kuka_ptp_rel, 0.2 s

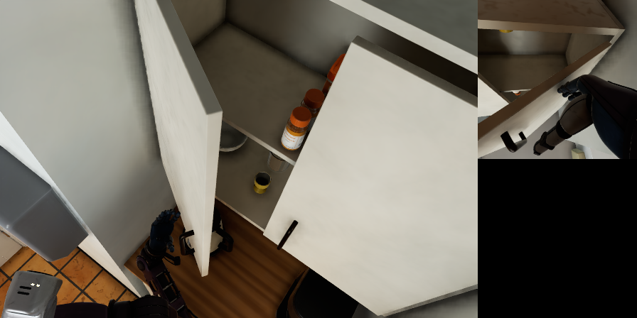R joints -11 17 -17 124 43 70 144, 301 -237 1373, -38 -33 87, 92 -22 32, 81, tips 12 -10 103, 18 88 104, 3 90 105, -11 90 103, -22 85 87. Torso joints 927. Camera -51 -267 2359, 49 -17 -86, -17 -98 9

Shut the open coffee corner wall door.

PTP_REL {A1 0.36, A2 -0.34, A3 2.47, A4 1.06, A5 5.24, A6 -1.26, A7 0.01}
